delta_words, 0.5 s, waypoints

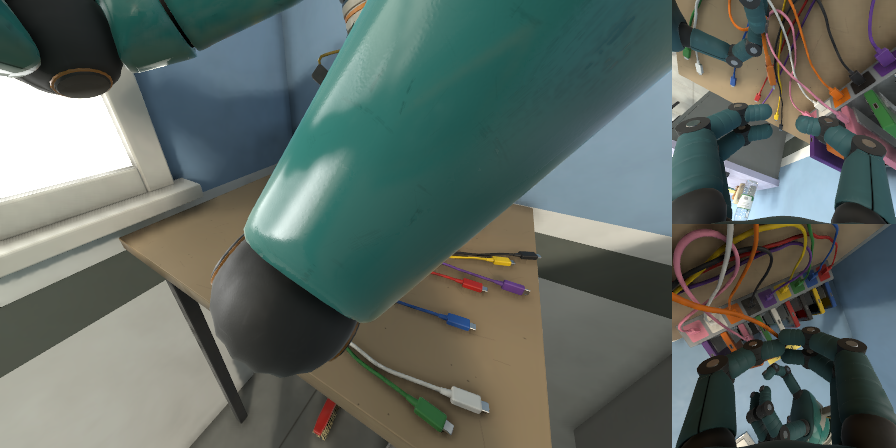R 10 150 313, 14 23 96, -89 -39 23, 0, tips 0 -8 129, 12 3 130, -12 4 130. L 86 98 337, 30 94 -16, 4 16 99, 23, tips 0 20 130, 12 -20 131, -12 -19 131. Base. Head 29 32. Camera 252, 0 53 85, 100 0 0

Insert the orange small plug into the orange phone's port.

R right 2 down 3 away 23 tipaway 2 ccw 1 tipright 1 open 1t500510493i500493495m500492495 L up 1 close 1t500500500i500500500m500500500 B500500500
